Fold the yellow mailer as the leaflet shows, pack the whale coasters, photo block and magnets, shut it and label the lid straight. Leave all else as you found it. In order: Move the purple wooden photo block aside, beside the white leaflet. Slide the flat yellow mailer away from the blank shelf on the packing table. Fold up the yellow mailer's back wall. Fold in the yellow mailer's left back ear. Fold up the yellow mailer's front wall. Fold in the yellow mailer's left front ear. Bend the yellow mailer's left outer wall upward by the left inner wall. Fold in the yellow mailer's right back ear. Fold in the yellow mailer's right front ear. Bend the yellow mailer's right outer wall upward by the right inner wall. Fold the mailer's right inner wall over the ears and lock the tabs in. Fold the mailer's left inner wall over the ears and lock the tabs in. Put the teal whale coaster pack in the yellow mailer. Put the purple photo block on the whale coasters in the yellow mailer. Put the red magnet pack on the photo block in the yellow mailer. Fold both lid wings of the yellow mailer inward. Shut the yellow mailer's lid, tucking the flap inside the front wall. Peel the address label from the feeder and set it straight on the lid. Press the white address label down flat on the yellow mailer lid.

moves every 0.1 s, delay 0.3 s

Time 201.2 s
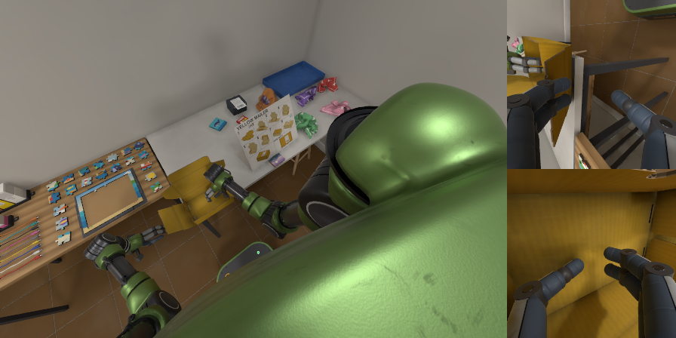C560 R442726338456586474432449448024t500482644i512523646m488523647e520656290 L388720290564561546450579465049t500534645i512467646m488468647e430656222

Rt500466504 L524481528498500503500
Rt500465504 L524480528497500504500
Rt500465504 L524482529496500506500
Rt500464504 L525486528494500508500
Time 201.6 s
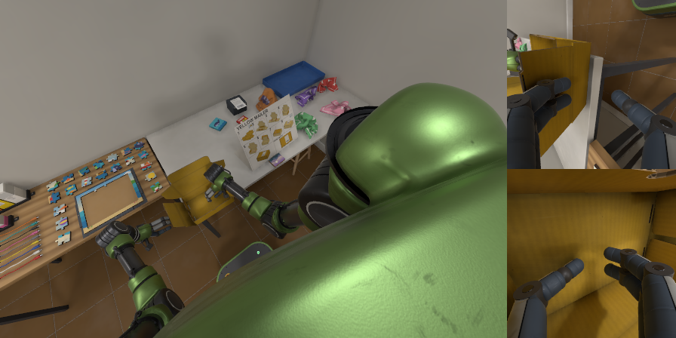C560 R442726338456586474432449448024t500482644i512523646m488523647e520656290 L397715299564562546449579465049t500534645i512467646m488468647e433656223

Rt500464503 L526490527493500510500
Rt500463503 L526494523491500512500m500499500
L523498520490500514500
Rt500463503 L519502516489500516500
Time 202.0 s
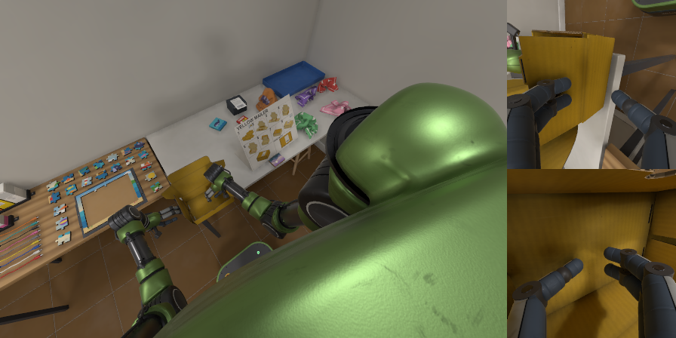C560 R442726338456586474432449448025t500481644i512523646m488523647e520656290 L406709309559569542443572460049t500534645i512467646m488468647e436656225

Rt500463503 L516506513488500516500i500497501m500496500
L513511510487500517500
L510514508487500517500i500497501m500495500
L507517506488500517500i500497501
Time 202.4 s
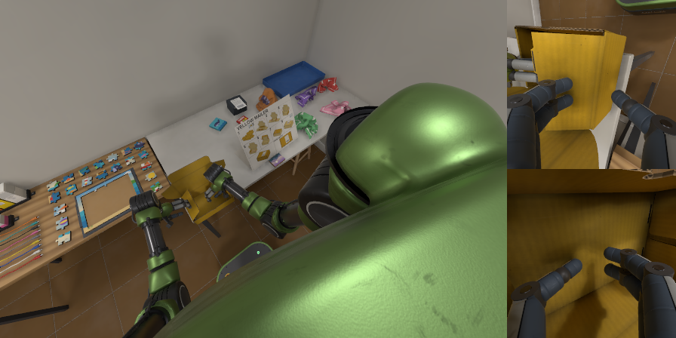C560 R442726338456586474432449448026t500480644i512523646m488523647e520656290 L413709315545583532432555452047t500534645i512469646m488470646e438656229

L505519505488500517500m500500501
L503521503487500517500i500497501m500501500
L500524502487500517500
L498521500490500514500m500501500
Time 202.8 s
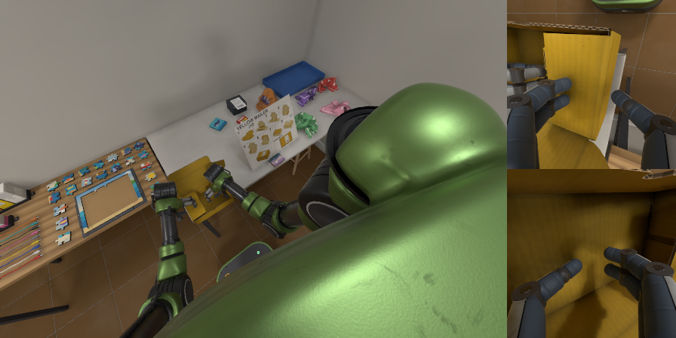C560 R441726338456586474432449448026t500480644i512523646m488523647e520656290 L416713317526595519423532445050t500534645i512467647m488465646e439655234

L498514499494500509500
hold
Li500501500m500502500
hold
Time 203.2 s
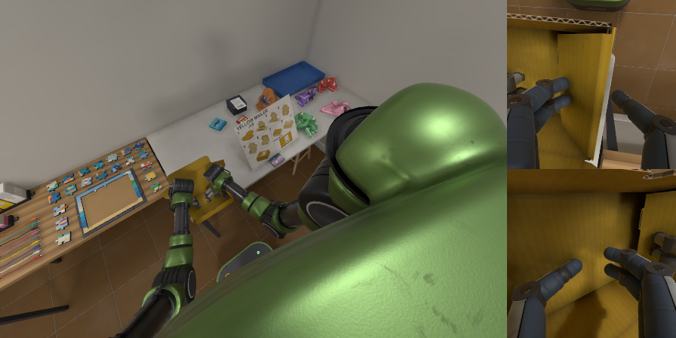C560 R441726338456586474432449448026t500480644i512523646m488523647e520656290 L415721317507600505419509442051t500534645i512465647m488466646e441653240

Li500502499
L500502501t500495500i500501499m500500501
R503514499 L499504501500500499500m500499500
R503515499 L499506502t500495500
R503516499 L498507502501500499500t500495500
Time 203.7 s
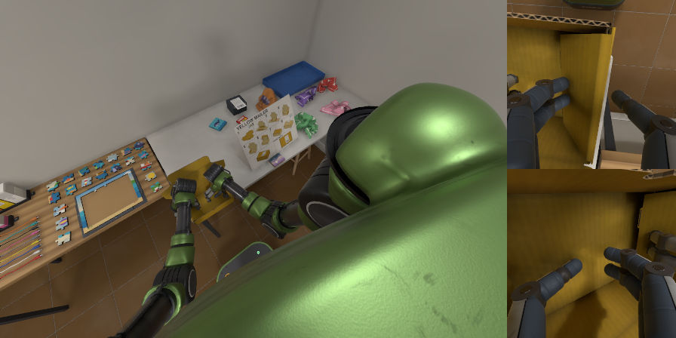C560 R441726338456586474432449448026t500480644i512523646m488523647e520656290 L415721317505600504419507442051t500534645i512465647m488466646e441653241

R502516499 L499509504500504499500t500497499i500502500m500503500
R502516499 L500511506499511500500t500496499i500505500m500505500
R502516499 L501511507499516501500t500496499i500506500m500506500
L500509505499516502500m500505499
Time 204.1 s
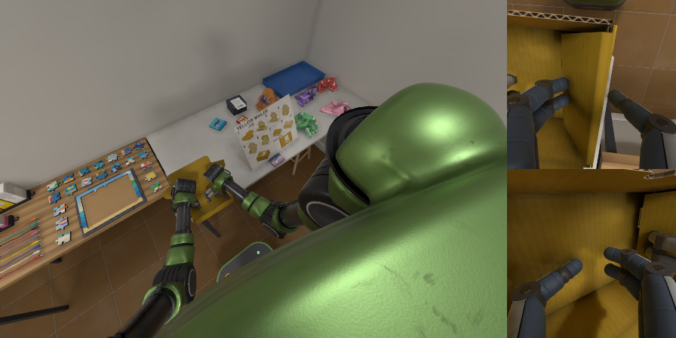C560 R441726338456586474432449448026t500481643i512523646m488523647e520656290 L415723317506600505419508442046t500528646i512465646m488465646e441653242

R502516499 L499507503499513502500t500497499i500505499m500505499
L499506502499512502500t500495499i500505499m500504499
L499505502500509501500t500494499i500505500m500504500
Lt500494499i500505500m500504500
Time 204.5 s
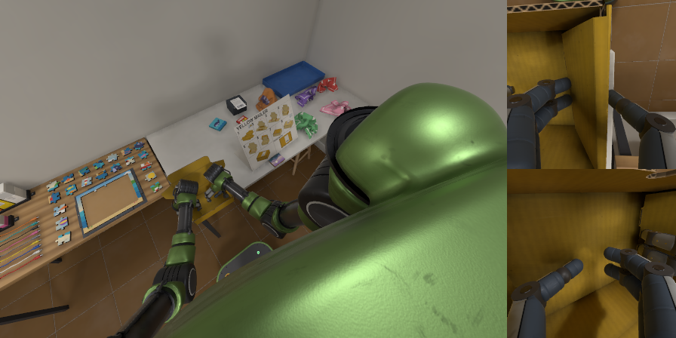C560 R441727338456586474432449448025t500481643i512523646m488523647e519655290 L415726319506600503411507456038t500525645i512468646m488470646e441653242

L500503502500502500500t500493499i500505500m500504500
Lt500492498i500506499m500505499
Lt500491498i500507499m500505499
Lt500490498i500507499m500505499
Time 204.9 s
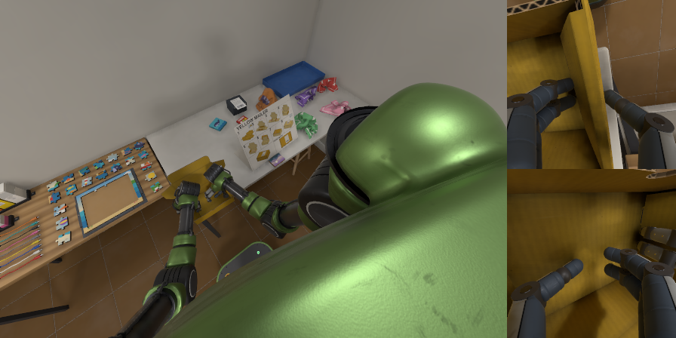C560 R441727338456586474432449448025t500481643i512523646m488523647e519655291 L415727319505600502406505466032t500523644i512472646m488474646e441653241

L501502502500502500500t500489497i500507499m500504499
L501502502500505501500t500488497i500508499
L500502502500509502500t500488496i500509498m500504499
L500502501500511502500t500487496i500510498
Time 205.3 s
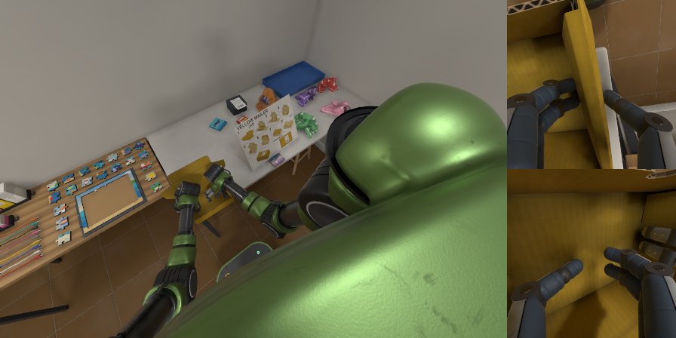C560 R441727338456586474432449448025t500481643i512523646m488523647e519655291 L415727319504600502406505467027t500521644i512474646m488479645e441653241

L500502500499512502500t500487495i500511497m500505499
L499503500499512503500t500486495i500512497
L499503500499514503500t500485495i500513497
L500503499500517502500t500485494i500515496m500504499
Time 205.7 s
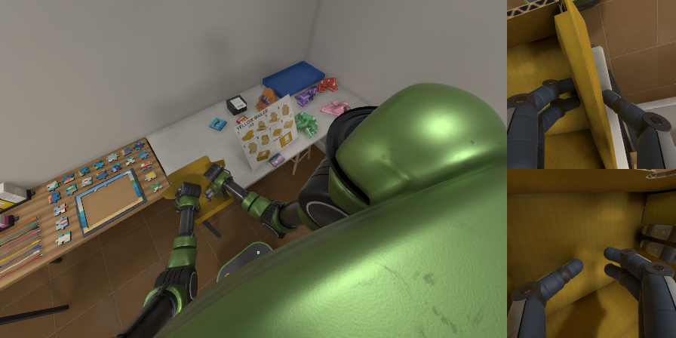C560 R441727338456586474432449448025t500481643i512523646m488523647e519655291 L414727319503600501403503474026t500520644i512473646m488480645e442653240

L500503498501521502500t500485494i500518496
L500503498501524501500t500484494
L501503498501525501500m500504498
L501503499500523501500t500484493m500504498
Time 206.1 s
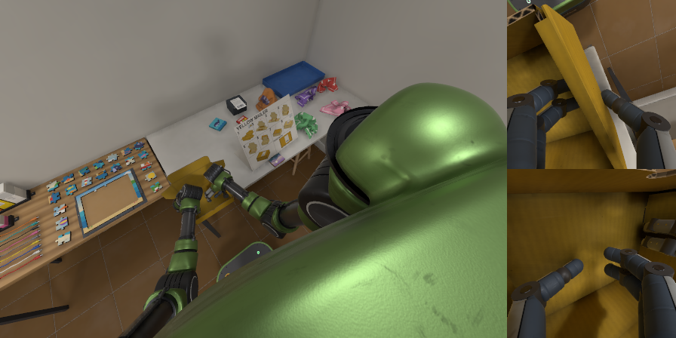C560 R441727338456586474432449448025t500481643i512523646m488523647e519655290 L414727318500600500401500489025t500519644i512471646m488483644e442654237

L502502499499520500500t500484493m500504499
L502502499499519499500t500480492i500515496m500506499
L502502498498518499500i500517495
L503502497498517499500i500519495
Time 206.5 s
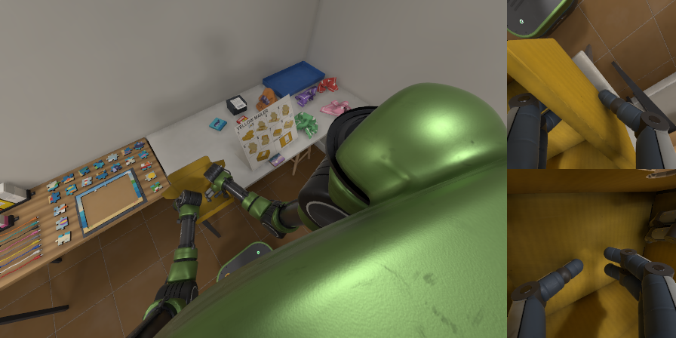C560 R442727338456586474432449448025t500481643i512523646m488523647e520656291 L414727317499600502401499516017t500517643i512478645m488487642e444656231

L502501497497517499500
L502501496497517498500
L502501496497517498500
Li500525492
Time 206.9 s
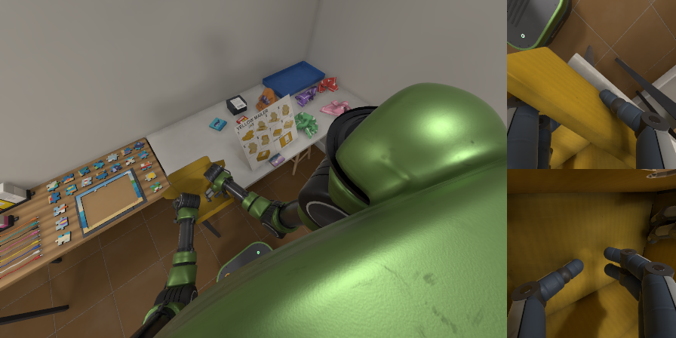C560 R442727338456586474432449448024t500482643i512523646m488523647e520656290 L414727317500600501405500531018t500518644i512472647m488492642e444656228

hold
hold
L502501497499506500500
L502501498500501500500
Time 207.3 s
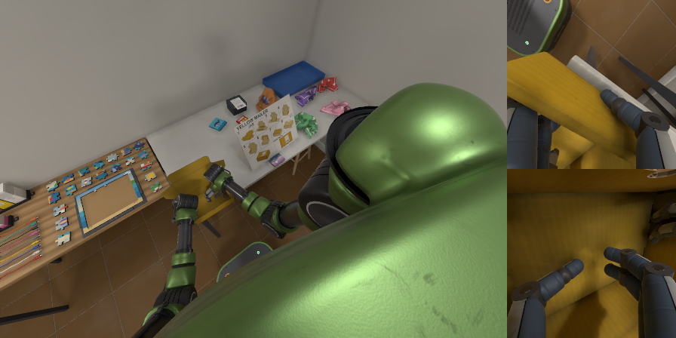C560 R442727338456586473432449448024t500482643i512523646m488523647e520655290 L414727316502600500407502537021t500519645i512468648m488493641e443656227

L501500498500497500500
L501499499501495499500
L501499500502492499500t500480491
L501498500502490499500i500526491
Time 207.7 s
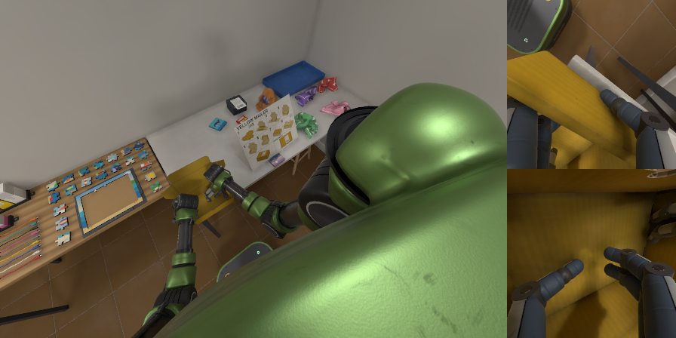C560 R442727338456586473432449448024t500482643i512523646m488523647e520655290 L414727316501600500406501533020t500519645i512469648m488493641e443656227

L501498500504489500500t500480491i500527491m500502499
L500498501506488500500t500482492
L500498501508487500500
L500498501508486500500
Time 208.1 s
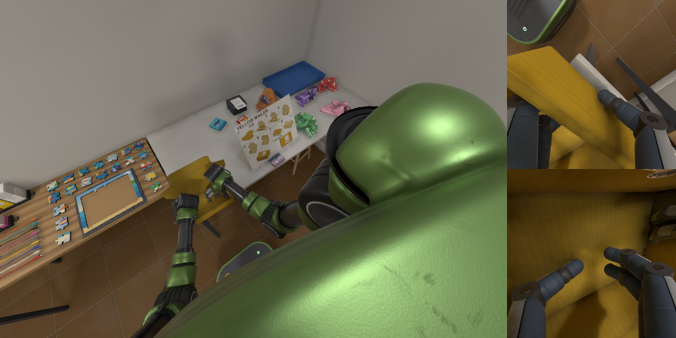C560 R442727338456586474432449448024t500482643i512523646m488523647e520655290 L414727316502600503402501521015t500515644i512472647m488493641e444656227

L500498501508486500500t500483493m500504499
L500498501508486500500
L500498501508486500500i500519493m500506498
L501498501509486500500t500483493m500507497
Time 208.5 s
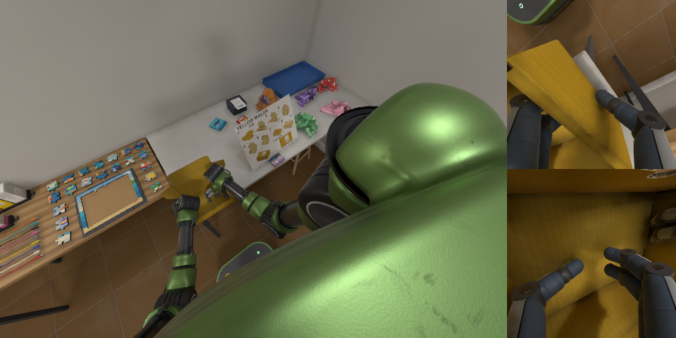C560 R442727338456586474432449448024t500482643i512523646m488523647e520655290 L414727316501599512400500504010t500513643i512478646m488493641e444657225

L501498501511487501500m500509496
L501498501514489502500
L501499500516489503500t500483492i500515495m500510495
L501499500516489503500
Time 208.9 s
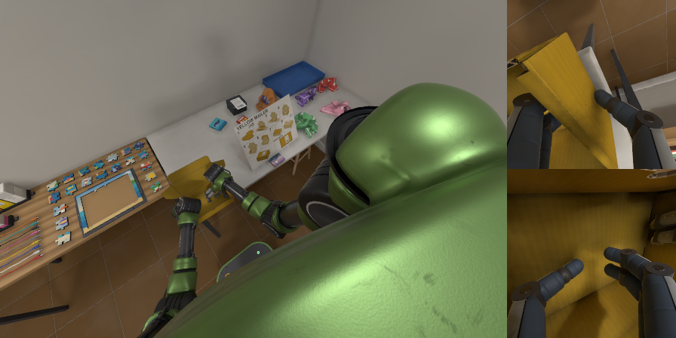C560 R442727338456586474432449448024t500482643i512523646m488523647e520655290 L414727316498598522401501485007t500511643i512482645m488492642e444657223

L501499500516489503500t500482491i500513496m500512494
L501500500516490503500
L501499500511493502500
Li500510497m500514493
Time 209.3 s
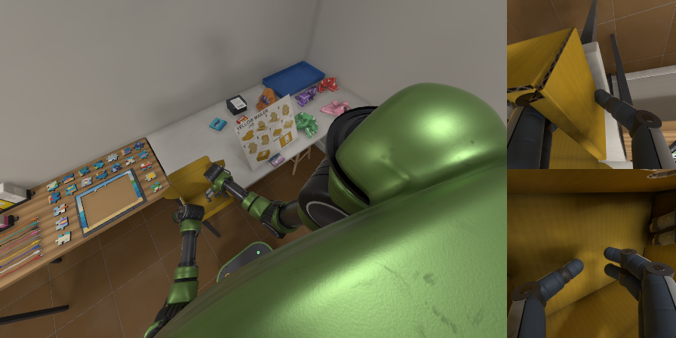C560 R442727338456586474432449448024t500482643i512523646m488523647e520655290 L414726316491592538404502471005t500511644i512485644m488492643e445657217

hold
Lm500516492
hold
R502513498t500458503i500503500m500503500
